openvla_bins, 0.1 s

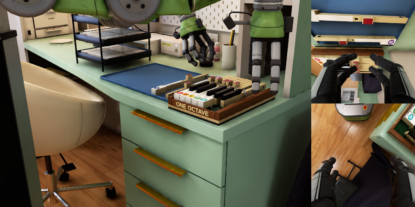R 238 -57 795, 3 94 35, 19 -35 92, 126, tips 18 -74 147, 18 74 147, -18 74 147, -18 -74 147. L 166 -154 1246, 34 94 -1, 74 -25 62, 29, tips 18 23 147, 18 -22 146, -18 -23 147, -18 23 147. Base. Camera 407, -3 -94 -35

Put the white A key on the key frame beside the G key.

128 128 128 128 128 128 255 128 128 128 128 128 128 128 128 128 128 128 128 122 127 138 128 128 128 60 128 128 128 128 128 128 128 128 128 128 128 128 128 128 128
